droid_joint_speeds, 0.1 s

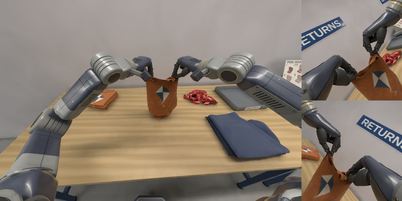R joints 57 99 -67 103 77 -43 27, 570 -122 1164, 49 29 -83, 71 42 56, 0, tips 14 40 125, 25 51 126, 5 53 126, -10 43 56, -22 42 51. L joints 26 83 -53 101 46 -69 34, 570 5 1164, 49 -28 -83, -71 42 -56, 0, tips 14 -42 125, 25 -50 126, 5 -53 124, -10 -43 56, -22 -42 51. Torso joints 516. Base. Head 0 40. Camera 119 -1 1387, 76 0 -65, 0 -100 0

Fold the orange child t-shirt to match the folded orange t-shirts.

[-0.13, -0.06, 0.39, -0.08, -0.27, -0.15, 0.10, 1.00, 0.000, 0.000, 0.000, 0.000, 0.000, 0.000, 0.000, 0.000, 0.000, 0.000, 0.000, 0.000, 0.000, 0.000, 0.000, -0.07, 0.20, 0.20, -0.16, 0.01, 0.11, -0.04, 1.00, 0.000, 0.000, 0.000, 0.000, 0.000, 0.000, 0.000, 0.000, 0.000, 0.000, 0.000, 0.000, 0.000, 0.000, 0.000, 0.017, 0.000, 0.000, 0.00, 0.00, 0.00]
